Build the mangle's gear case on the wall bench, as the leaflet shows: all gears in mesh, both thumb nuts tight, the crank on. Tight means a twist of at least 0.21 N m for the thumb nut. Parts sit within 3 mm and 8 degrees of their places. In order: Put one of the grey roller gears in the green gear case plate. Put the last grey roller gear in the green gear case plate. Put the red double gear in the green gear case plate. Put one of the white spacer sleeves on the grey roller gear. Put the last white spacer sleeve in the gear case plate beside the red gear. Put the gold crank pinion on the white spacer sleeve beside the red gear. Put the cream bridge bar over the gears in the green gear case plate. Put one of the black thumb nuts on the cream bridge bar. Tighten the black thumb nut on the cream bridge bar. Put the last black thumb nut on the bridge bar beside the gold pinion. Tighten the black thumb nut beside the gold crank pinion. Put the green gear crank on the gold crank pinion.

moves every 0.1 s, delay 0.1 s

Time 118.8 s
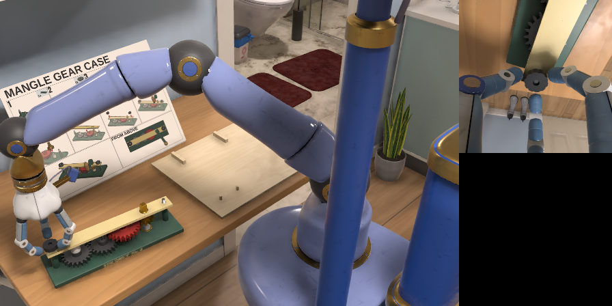C535 R404688444500600500557500418034t500475646i521513646m478513647e479601462

R500501500500451500500t500503499i497498499m504498498
R500501501500469500500t500510495i486491492m514492492
R500501500500495500500t500519488i474483481m527486481
R500500500500527500500t500526484i467479474m534482474
R500499500500549501500t500524486i468480476m532483476
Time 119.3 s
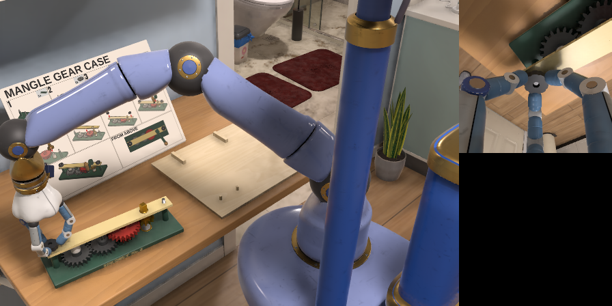C535 R404689444500600500580500440023t500481645i517511645m483509645e479602463

R500499500500558501500
R500498500500558500500m531483477
R500498499500558500500
R500499499500558500500
R500498499500559500500
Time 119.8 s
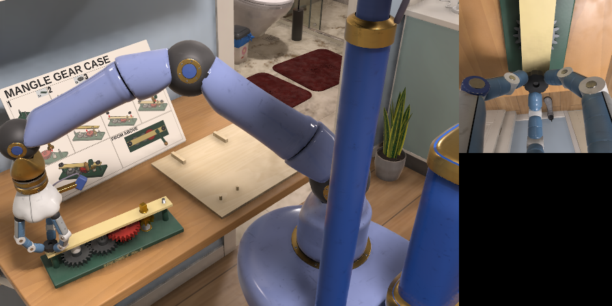C535 R404689444499600500486500401022t500481645i517510645m484509645e480599457

R500498499500558500500
R500498499500558500500
R500498498500557500500
R499498498500558500500
R499498498500558500500
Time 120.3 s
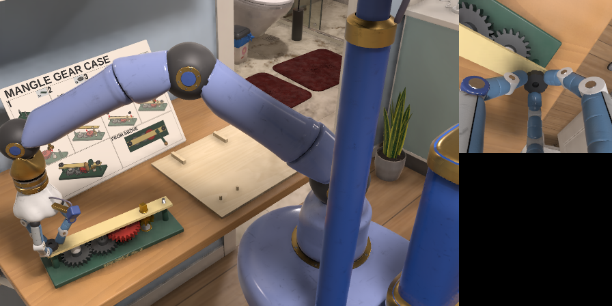C535 R404689445500600500407500464022t500480645i517510645m483508645e480597450

R499498498500558500500e501499482
R499498498500558500500i470482477m532486478
R499498498500558500500
R499498498500558500500
R499498498501558500500t500525486i471481477m533485477
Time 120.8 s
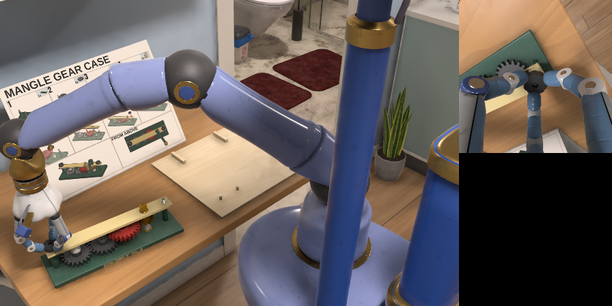C535 R404689445500600500423500564022t500481645i516510645m483508645e480597443

R499498498501547501500
R499498498500524501500
hold
hold
R498498498500514500500
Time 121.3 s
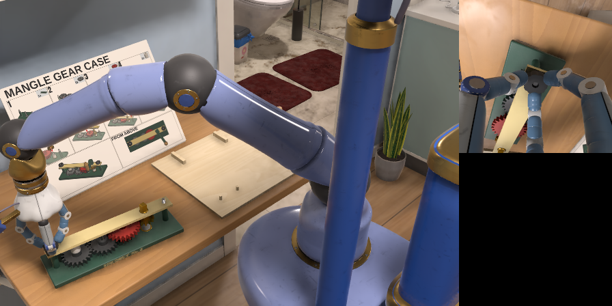C535 R404689445500600500460500592022t500481645i516511645m483509645e480597440

R498498498500528500500
R499498498500535501500i471480477m534485476
R499498498500537501500
R498498498500538500500
R498498498500537500500
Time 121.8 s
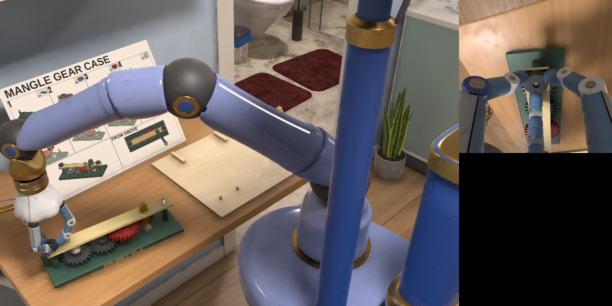C535 R404689445500600500517500598022t500482645i517510645m484511646e480598436

R498498498500536501500i468481476m532482476
R498498498500532501500
R498498499500527500500t500522487i465483475m529478476
R498499499500523500500
R499499499500517500500i464486474m527474475
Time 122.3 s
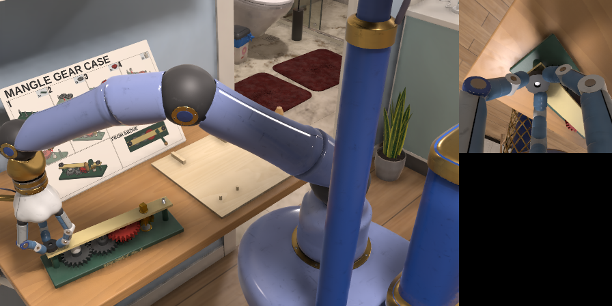C535 R404688445500600500566500575021t500485643i519505645m487517645e480599432

R500500499500512500500t500517491i465490476m527471475
R499503497500506500500t500517490i469489478m526476477
hold
hold
Rm526477477
Rt500510494i476493485m520481484
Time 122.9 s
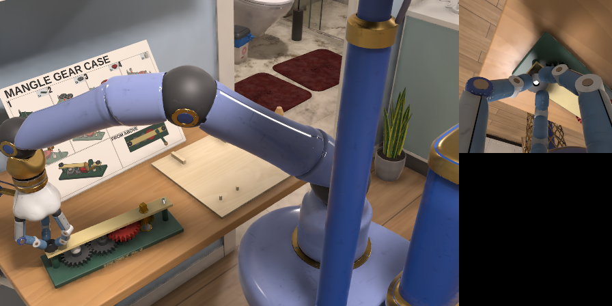C535 R404688445499600501575500567017t500488642i518503644m489517645e480599432

Rt500497501i491502497m504490496
Rt500488505i504509502m492498502
Rt500485505i506510502m489499502
R500503498t500483506i508510503m487498503
Rt500493501i506509502m488497502
Rt500499500i503506501m494497501
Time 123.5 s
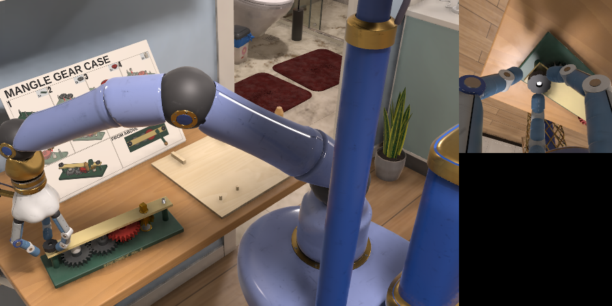C535 R404688444499600500574500567039t500472647i524513647m477515647e480599431

R501500500500496500500t500502499i499501500m499498500
R500499500500476500500t500502500i498498500m502499500
R500498501500454500500
R500497501500443500500
R501498500500441500500
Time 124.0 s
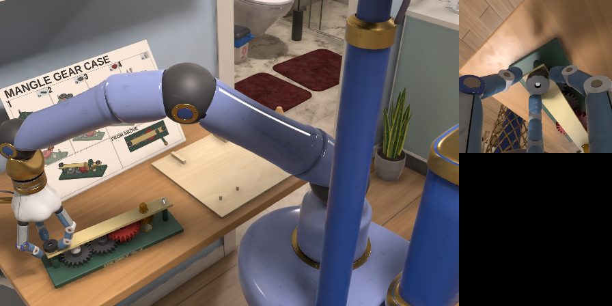C535 R404688444499600500529500596037t500474647i523513647m477513647e480598435

R501499500500441500500
R500501501500442500500t500503500i497498500m503498500
R500502501500441499500t500509500i492495500m508496500
R500502500500444499500t500506499i496498499m504498499
R500501500499460500500t500507497i491495495m511494495
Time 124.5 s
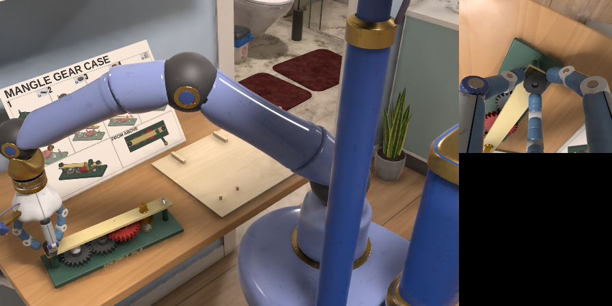C535 R404688444500600501430500571027t500479647i518510647m480511648e480597442

R500500500499478500500t500515491i481489487m523488486
R499500500500492500500t500524485i471483477m534483475
Rt500522487i474484481m533486478
Rt500524486i474482480m536485475
R500500500500500500500i477483484
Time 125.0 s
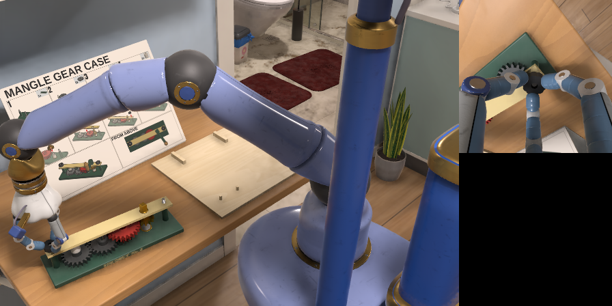C535 R404688444499600500417499556015t500486642i513508643m483506644e480597444

R500503499500502500500t500517490i475485481m530486479
R500503499500513500500t500518489i474484480m530486478
R500503499500525500500
R500503498500530500500
R499503498500529500500
